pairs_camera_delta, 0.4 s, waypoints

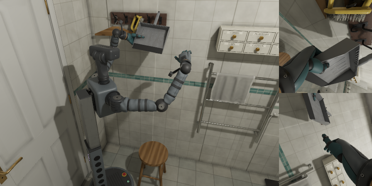R 321 -218 1259, 51 6 86, -30 -92 24, 0, tips 64 96 81, 21 80 125, 5 80 125, -12 81 121, -33 81 110. L 29 -436 1454, 100 2 -6, -5 -17 -98, 0, tips 16 -40 123, 21 -53 125, 4 -51 124, -12 -49 120, -27 -49 109. Camera 1939, -1 -85 -52

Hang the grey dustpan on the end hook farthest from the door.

R: position x=+0 y=+0 z=+0 thumb thumb_x=+0 thumb_y=+0 thumb_z=+0 index index_x=+0 index_y=+0 index_z=+0 middle middle_x=+0 middle_y=+0 middle_z=+0 ring ring_x=+0 ring_y=+0 ring_z=+0 little little_x=+0 little_y=+0 little_z=+0 | L: position x=+4 y=+4 z=+3 rotation rx=-0.4 ry=-0.6 rz=+0.0 thumb thumb_x=-2 thumb_y=-32 thumb_z=-18 index index_x=-3 index_y=+27 index_z=-16 middle middle_x=+0 middle_y=+9 middle_z=-4 ring ring_x=+1 ring_y=+3 ring_z=-1 little little_x=+0 little_y=+0 little_z=+0
